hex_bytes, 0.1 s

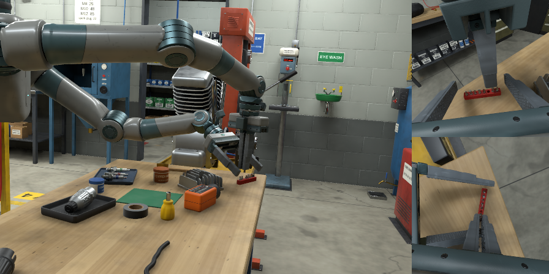R 142 291 1244, -3 100 -3, 72 0 -69, 6. L 157 306 1258, 62 50 -60, -70 0 -72, 108. Base. Camera 352, 1 16 99, 100 -6 0

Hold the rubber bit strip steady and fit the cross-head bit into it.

800800800800800800FFF800800800800800800288800800800
